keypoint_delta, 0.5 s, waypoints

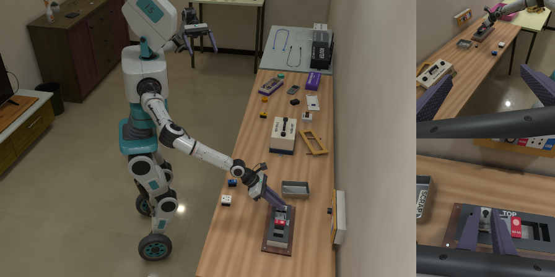R 290 1253 1236, 72 67 -17, -22 0 -97, 20. L -38 889 1998, 30 51 -81, -92 -6 -38, 128. Base. Camera 1339, -1 59 81, 100 2 0

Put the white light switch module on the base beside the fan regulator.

R500507500496499481505499519 L500500500 B500500500
